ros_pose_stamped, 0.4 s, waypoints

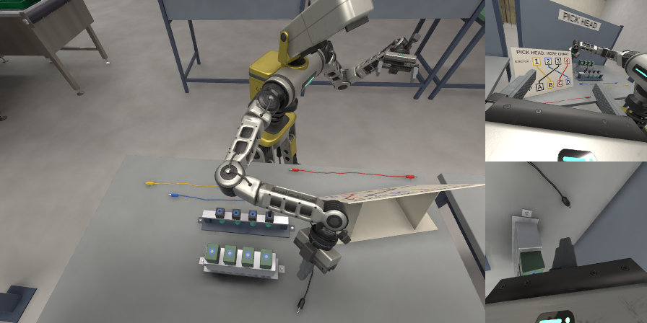R 426 -568 150, 5 -59 -81, 91 -30 28, 0. L 365 223 335, 20 -98 -7, -98 -20 -1, 110. Base. Camera 387 -743 842, -39 45 -80, 79 61 -5
right_pose: {position: {x: 0.4261, y: -0.5679, z: 0.1499}, orientation: {x: 0.792, y: 0.524, z: -0.148, w: 0.275}}
right_gripper: {position: 0.0000}
left_pose: {position: {x: 0.3655, y: 0.2225, z: 0.3355}, orientation: {x: 0.564, y: -0.466, z: 0.531, w: 0.428}}
left_gripper: {position: 0.1100}
base: {forward: 0.0000, left: 0.0000, turn_left: 0.000}

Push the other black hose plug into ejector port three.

right_pose: {position: {x: 0.4467, y: -0.5783, z: 0.1531}, orientation: {x: 0.724, y: 0.600, z: -0.197, w: 0.278}}
right_gripper: {position: 0.0340}
left_pose: {position: {x: 0.3653, y: 0.2235, z: 0.3357}, orientation: {x: 0.564, y: -0.466, z: 0.531, w: 0.428}}
base: {forward: -0.0002, left: 0.0000, turn_left: 0.000}
